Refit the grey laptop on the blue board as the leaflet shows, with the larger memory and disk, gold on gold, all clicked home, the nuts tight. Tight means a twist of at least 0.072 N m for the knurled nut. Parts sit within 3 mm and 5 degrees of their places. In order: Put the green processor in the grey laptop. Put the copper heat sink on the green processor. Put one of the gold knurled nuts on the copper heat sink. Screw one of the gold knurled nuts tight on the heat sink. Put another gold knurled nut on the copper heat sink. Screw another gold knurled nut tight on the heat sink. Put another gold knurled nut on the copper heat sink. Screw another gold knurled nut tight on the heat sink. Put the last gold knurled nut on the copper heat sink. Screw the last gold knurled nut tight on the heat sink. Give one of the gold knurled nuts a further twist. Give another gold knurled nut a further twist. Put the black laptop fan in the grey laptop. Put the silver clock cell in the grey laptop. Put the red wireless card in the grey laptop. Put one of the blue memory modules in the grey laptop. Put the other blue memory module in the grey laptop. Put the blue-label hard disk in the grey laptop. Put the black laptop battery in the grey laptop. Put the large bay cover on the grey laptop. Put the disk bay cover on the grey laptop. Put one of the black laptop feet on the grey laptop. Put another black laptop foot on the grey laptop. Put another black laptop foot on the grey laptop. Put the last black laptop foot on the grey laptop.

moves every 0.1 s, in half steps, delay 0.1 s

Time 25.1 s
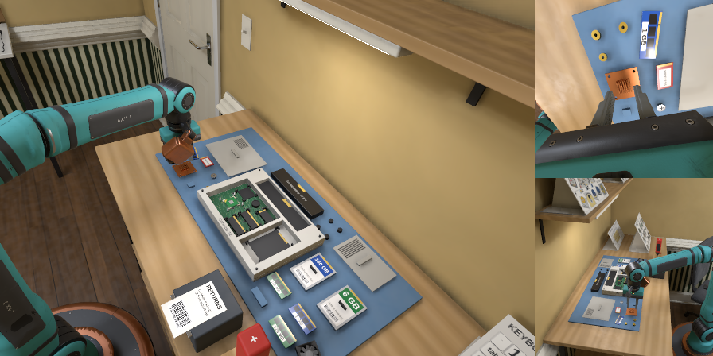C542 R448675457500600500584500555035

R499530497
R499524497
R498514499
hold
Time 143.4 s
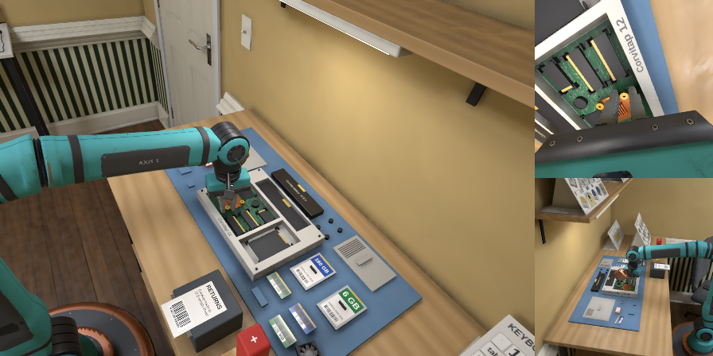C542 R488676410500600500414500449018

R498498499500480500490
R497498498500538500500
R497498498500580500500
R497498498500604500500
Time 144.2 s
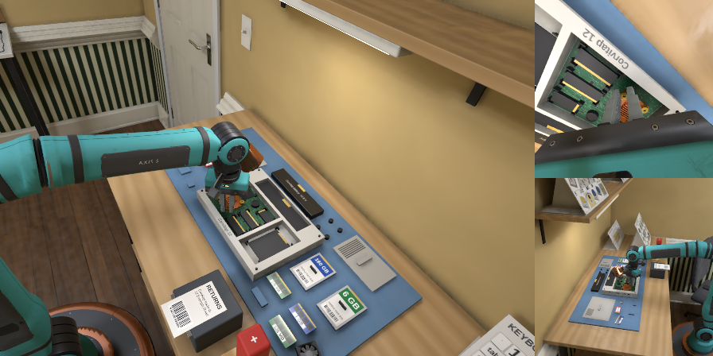C542 R488676410500600500403500525012

R496498501500606500500
R496498502499580498500
R497498499499552498500
hold
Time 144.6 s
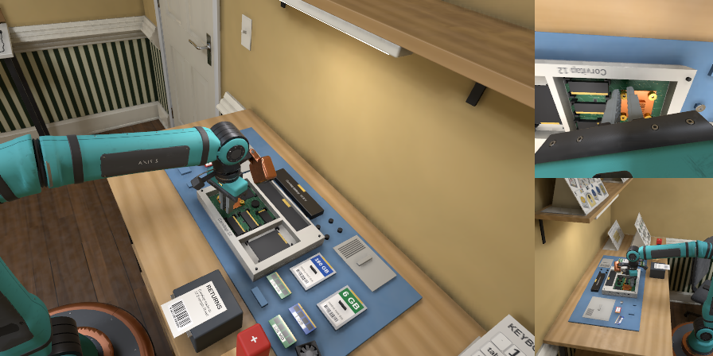C542 R488676410500600500429500570012

R499498499500510500500
hold
hold
R499498499500460500510
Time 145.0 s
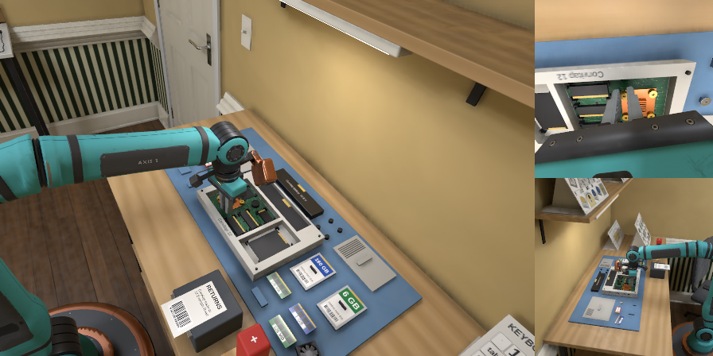C542 R488676410500600500432500573012

R500498497500416500506
R501498499500386500500
R502496499502380499500
R502496499502380499500
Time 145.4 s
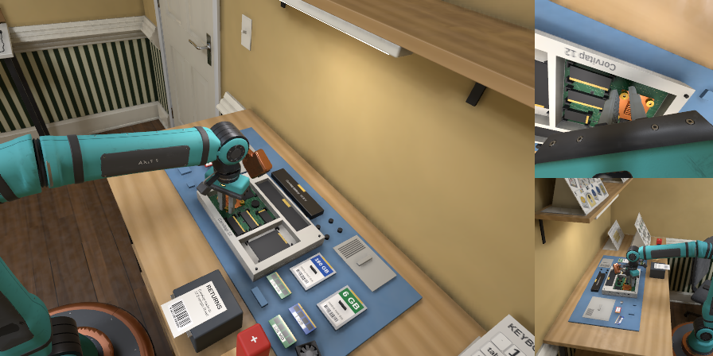C542 R488676410500600500403500523018

R500498498500380500500
R500498500500378500500
R502498500500386500500
R500498500500422500500
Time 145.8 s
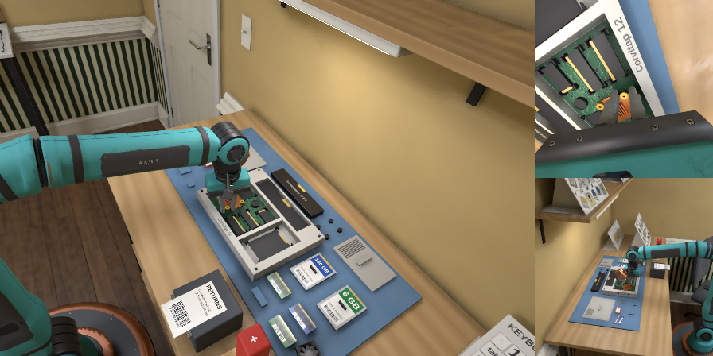C542 R488676410500600500413500451018

R498498499500470500490
R498498499500532500500
R497498498500582500500
R497498498500612500500
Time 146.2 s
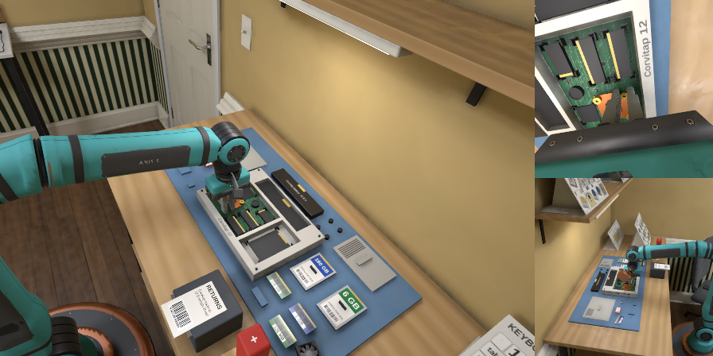C542 R488676410500600500410500456013

R496498500500622500500
R496498501500624500500
R496498502500624500500
R496498500500624498500
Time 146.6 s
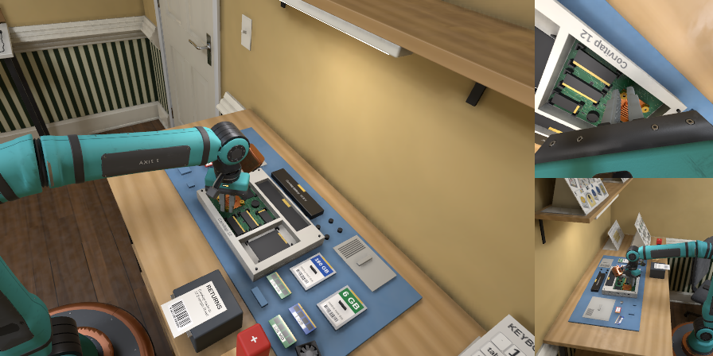C542 R488676410499600500404499529012

R496498499499620498500
R496498500499594498500
R497496500500562500500
R497496500500530500492
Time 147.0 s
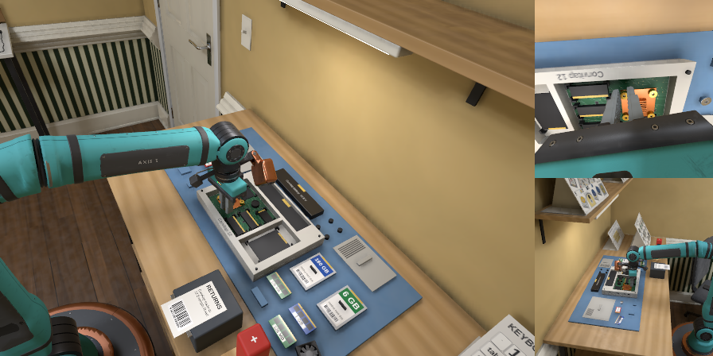C542 R488676410500600500438500579013

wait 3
R498498499500500500504
hold
hold
R498496499501500498510
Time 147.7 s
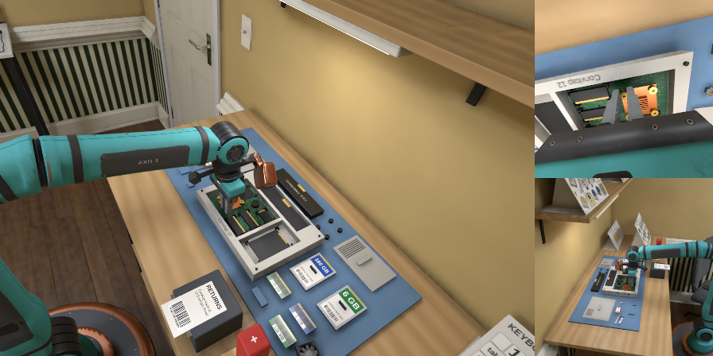C542 R488676410500600500443500582012

R498496499501500498507
hold
hold
hold
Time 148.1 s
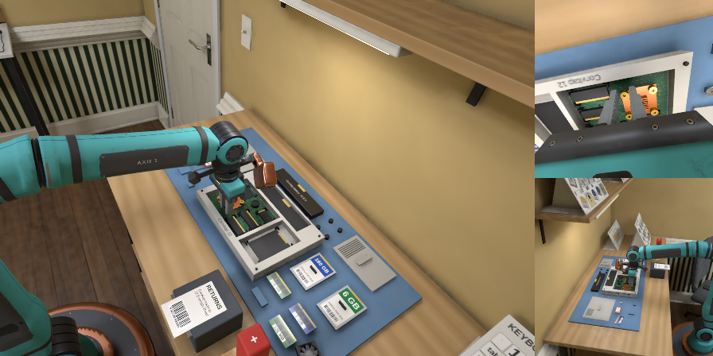C542 R488676410500600500443500582019

hold
R498486499
R502476501
R526472518500502500500
R553480537500504500500
R563492543
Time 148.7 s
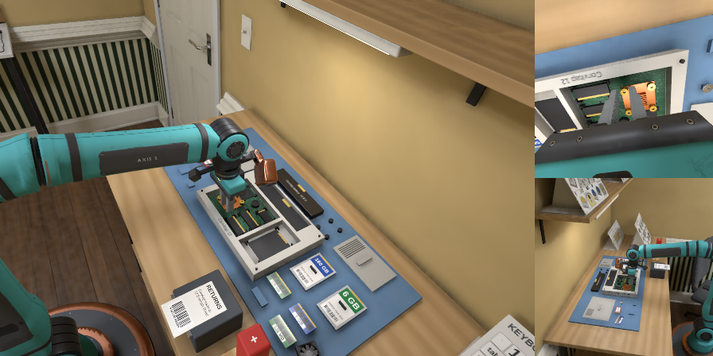C542 R490672412500600500443500582019

R551500535500504500500
R528500519
hold
R502498501500500500500
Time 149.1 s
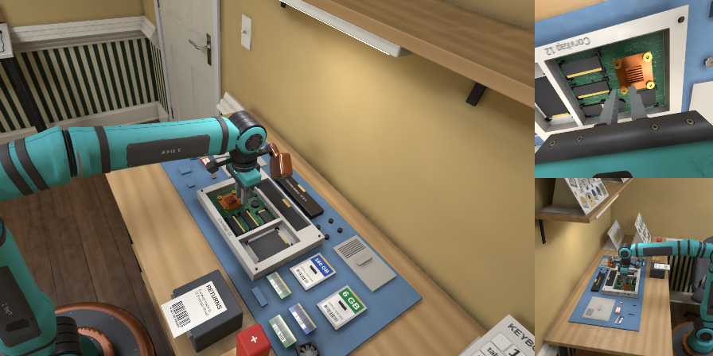C542 R499672418500600500445500583019

hold
hold
hold
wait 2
R496506499
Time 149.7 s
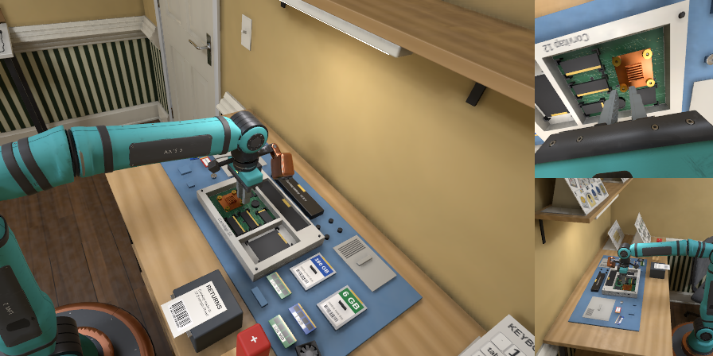C542 R499672418500600500445500583019

R496514499
R496518499
R498514499
R498508499
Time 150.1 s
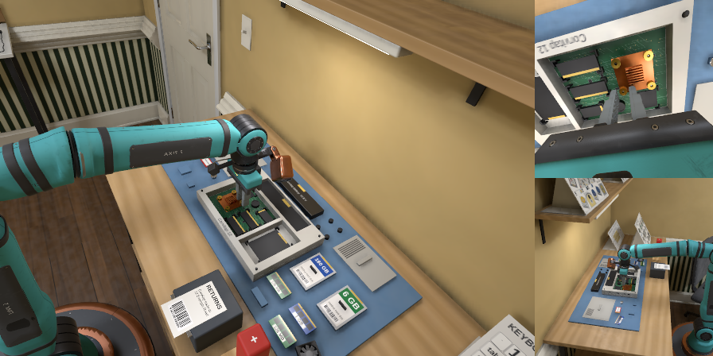C542 R499675418500600500445500583019

R498502499500502500491
R498500499500504500500
R498498499500512500500
R498498499500544500496
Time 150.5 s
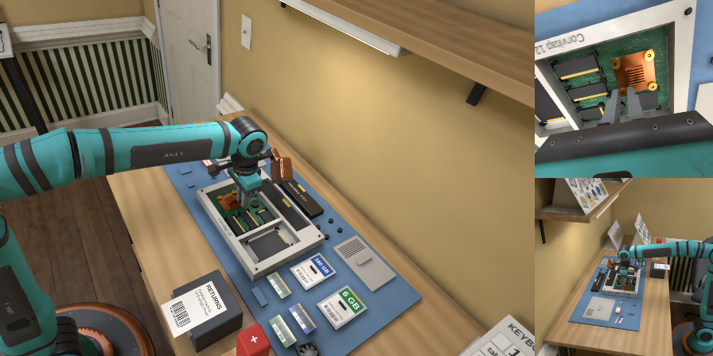C542 R499676418500600500447500585013

R499498497500582500500
R497498496500610500496
R498498495500622500504
R497498495498624500500
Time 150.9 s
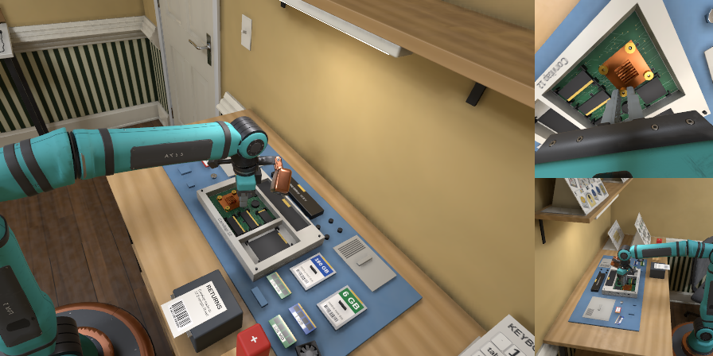C542 R499676417500600501503499600012

R498498496498626500500
R497498497498626500500
R497498497500622500506
R496498498500594500500
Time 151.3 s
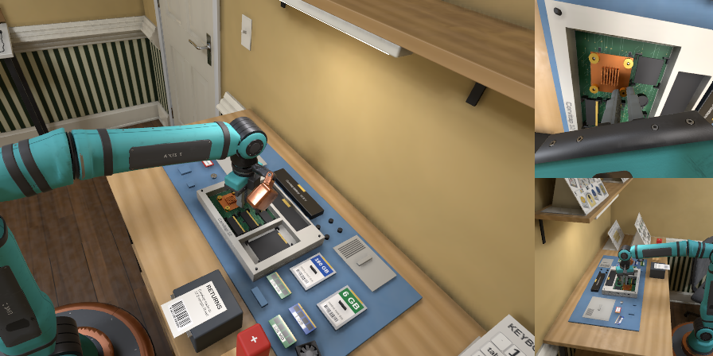C542 R499676417500600500572500570013

R496498499500562500500
R497498498499530502500
hold
R497498498500504500500
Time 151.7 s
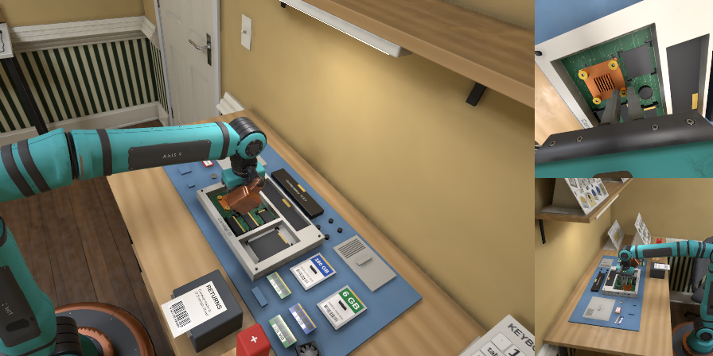C542 R498676417500600500588500547013

hold
hold
hold
hold
R498498499500454500510
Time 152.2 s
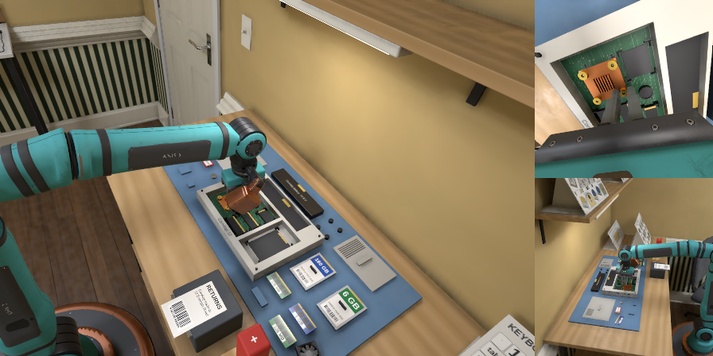C542 R498676417500600500588500547013

R500498500500410500505
R501496503500378500500
R500498503500372500500
R500498503499370498500
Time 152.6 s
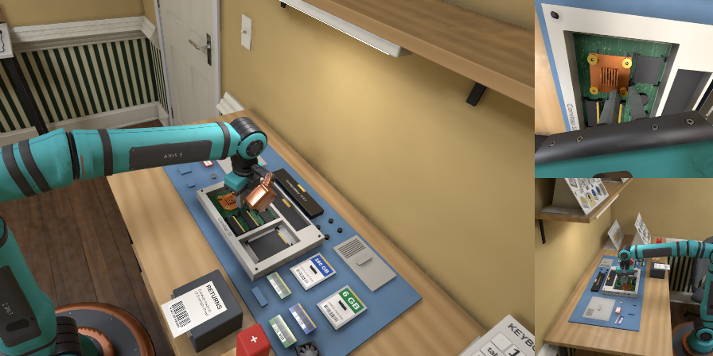C542 R499676417500600500544500590018

R498498501499370498500
R499496502500370500500
R496496502500368500500
R495498503500384500500
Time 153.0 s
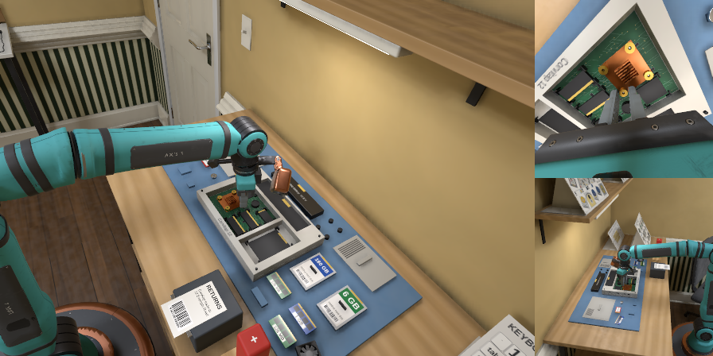C542 R499676418500600500465500594018

R496498500501428498500
R498498499503484499492
R500496497503544500500
R500498497500584500496
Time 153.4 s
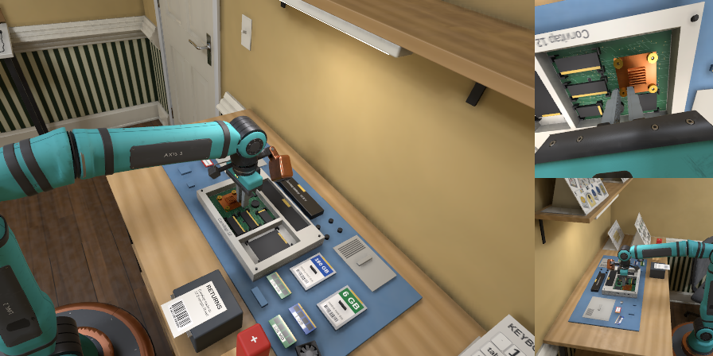C542 R499676418500600500445500584013

R499498497500606500500
R499498497500612500496
R497498497500614500505
R496498496498614500500
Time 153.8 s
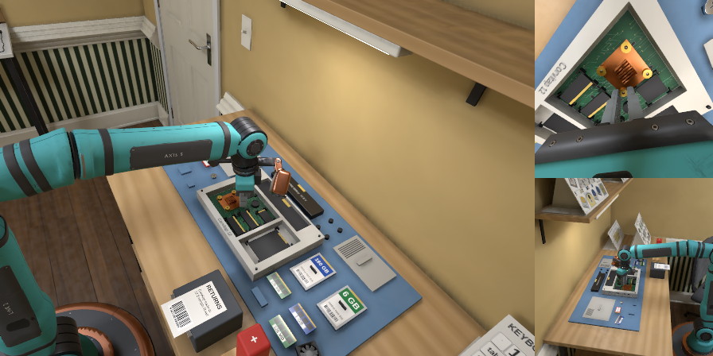C542 R499676417500600501509499600013

R498496496498614500500
R497496497500604500500
R496496497500578500500
R497498500500548500500
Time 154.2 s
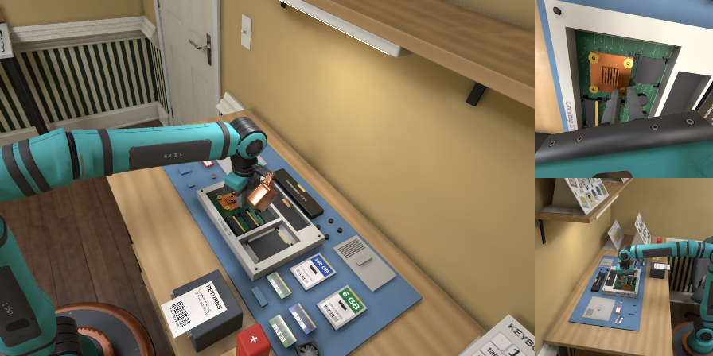C542 R499676417500600500566499575013

hold
R499498499
hold
hold
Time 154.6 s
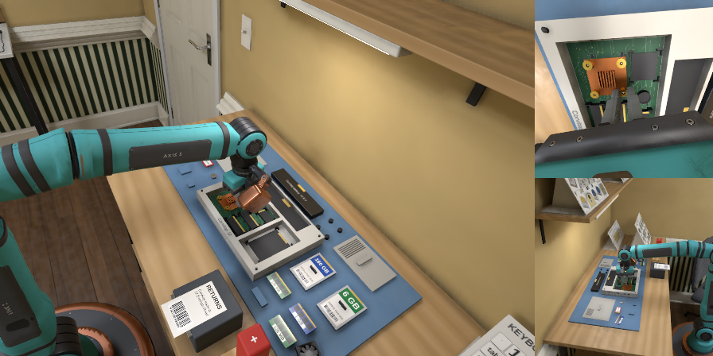C542 R499676417500600500573500568013

R499498499500502500510
R499496499500502500506
R499496499500500500500
hold
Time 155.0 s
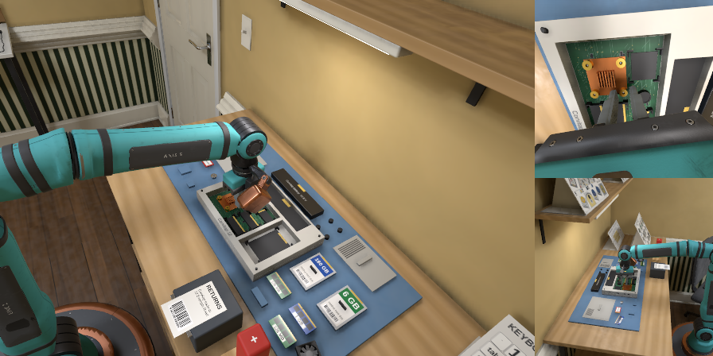C542 R499676417500600500574500568019

R497498500
hold
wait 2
R499486499
R493476499500498500500
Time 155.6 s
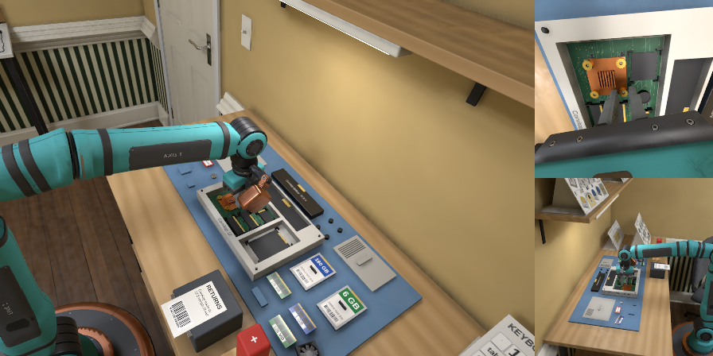C542 R499675417500600500573500568019

R468472505500480500500
R441478513500462500500
R421486517500448500500
R418494519500444500500
